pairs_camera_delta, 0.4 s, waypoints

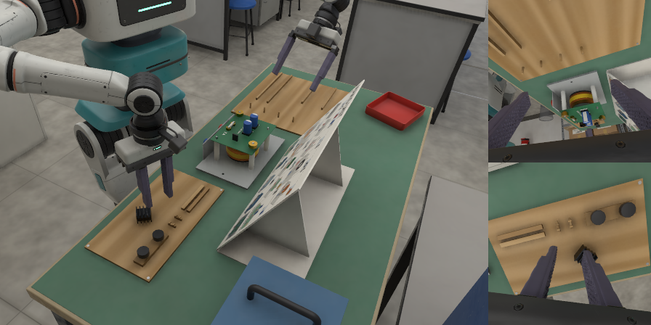R -189 73 852, -6 75 66, -77 39 -51, 40. L 151 -253 1164, -46 88 12, 75 46 -48, 128. Base. Camera 686, 5 -76 -65

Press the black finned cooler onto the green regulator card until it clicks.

R: position x=-1 y=+13 z=+6 rotation rx=-0.6 ry=-0.6 rz=-0.9 | L: position x=+0 y=+0 z=+0 | base forward=+0 left=+0 turn_left=+0.0
